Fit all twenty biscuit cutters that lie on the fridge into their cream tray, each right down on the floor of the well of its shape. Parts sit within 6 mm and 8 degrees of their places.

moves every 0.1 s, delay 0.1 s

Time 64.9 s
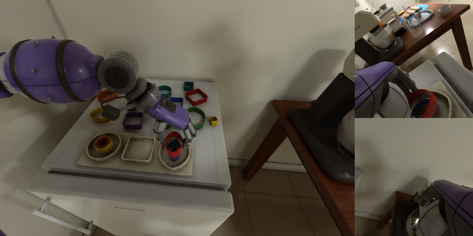C545 R585493290500600500544500590096t515488623i521606624m504606625r487607622e608498227 L497583312499600500400499509046t515485625i524423625m506424625r490456555e401532303 E526545

hold
hold
L500501500500502500500
L501502501500503500500
L501502501500503500500
L501502501500503500500
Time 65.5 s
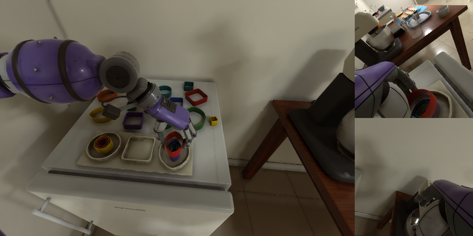C545 R585493290500600500544500590096t515488623i521606624m504606625r487607622e608498227 L498583312500600500401500512046t515485625i524423625m506424625r490456555e402532304 E526545

L500503500
L500504500
L500508500
L500513500
L500515500
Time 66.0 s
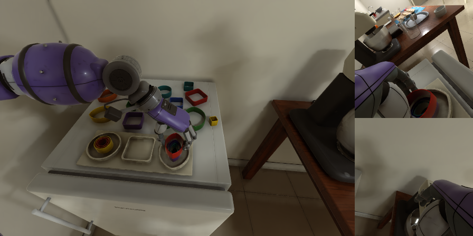C545 R585493290500600500544500590096t515488623i521606624m504606625r487607622e608498227 L498587312500600500401500514046t515485625i524423625m506424625r490456555e402533304 E526545

L500515500
L500511500
L500508500
hold
hold
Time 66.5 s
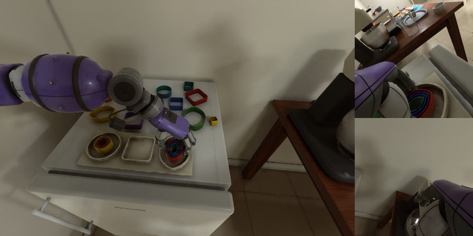C545 R585493290500600500544500590096t515488623i521606624m504606625r487607622e608498227 L498592312500600500401500514046t515485625i524424625m507424625r490456555e402535304 E526545

hold
Lt500495500i500502500m500502500
L500499500t500501500i500501500m500501500
Li500499500m500499500
Lt500501500i500498500m500498500
L500497500t500501500i500497500m500497500
L500494500t500502500i500497500m500497500
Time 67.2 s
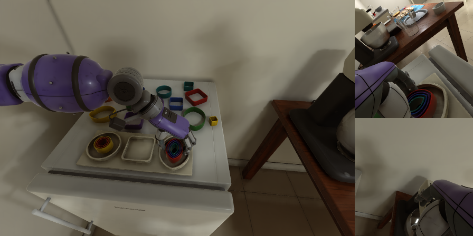C545 R585493290500600500544500590096t515488623i521606624m504606625r487607622e608498227 L498591312500600500401500514050t515487625i524421625m507422626r490456555e402535304 E526545

L500487500t500507500i500492500m500491500r500502504
L499482501t500507500i500492500m500491500r500501505
L498484508500498500500r500501505
L495490517500495500500r500501505
L491494532500492500500r500501505
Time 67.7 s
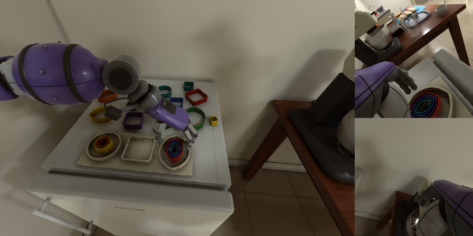C545 R585493290500600500544500590096t515488623i521606624m504606625r487607622e608498227 L497584315500600500401500511067t515494625i524413625m507412626r490458562e401533303 E526545

L487497545500489500500r500501504e497494498
L484502554500486500500e500496500
L484505556501485500500r500501501
L487509545501488500500
L491510531501492500500
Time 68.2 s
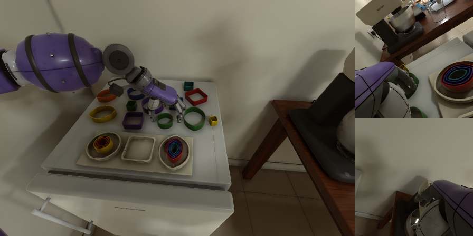C545 R585493290500600500544500590096t515488623i521606624m504606625r487607622e608497227 L489585341500600500401500488067t515494625i524412625m507412626r490460566e401532303 E526545

L495508515500496500500
hold
hold
hold
L501510500t500497500i500505500m500505500
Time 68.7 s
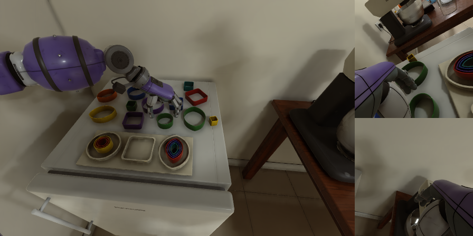C545 R585493290500600500544500590096t515488623i521606624m504606625r487607622e608497227 L488587344500600500401500485067t515494625i524412625m507412626r490460566e402533304 E526545

L501519500
L500517500t500497500i500505500m500505500
L500510500t500497500i500505500m500505500
Lt500497500i500505500m500505500
L500501500t500497500i500505500m500506500
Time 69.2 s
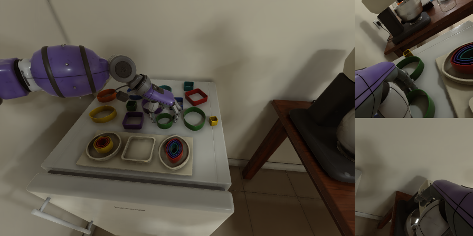C545 R585493290500600500544500590096t515488623i521606624m504606625r487607622e608498227 L488594344500600500401500485056t515491625i524420626m507420626r490460566e403535304 E526545

Lt500499500i500501500m500501500
L500498500t501494500i500502500m500502499r500500499
L500490500t501490500i499503500m500503499r500500497
L499480500
L494473497t500491499i499505499m500505499r500500497
